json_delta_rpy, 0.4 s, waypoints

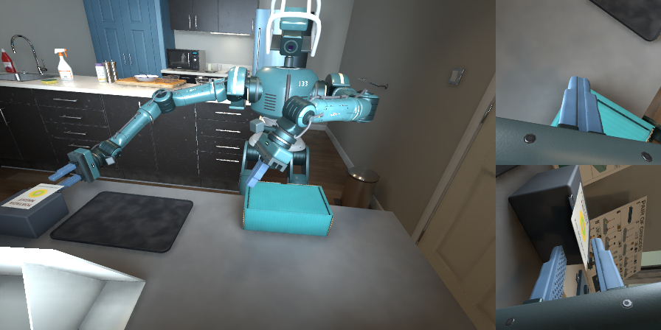R 555 -702 75, 97 -22 -13, 13 0 99, 30. L 603 -103 170, 19 -47 -86, -94 -35 -1, 0. Base. Camera 1108 -86 477, -89 -5 -46, -8 99 5

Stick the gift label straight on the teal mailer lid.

{"right": {"position": {"x": 19.4, "y": -0.2, "z": 0.0}, "rotation": {"roll": 0.0, "pitch": 0.0, "yaw": -0.5}}, "left": {"position": {"x": -0.1, "y": 0.1, "z": 0.0}}}
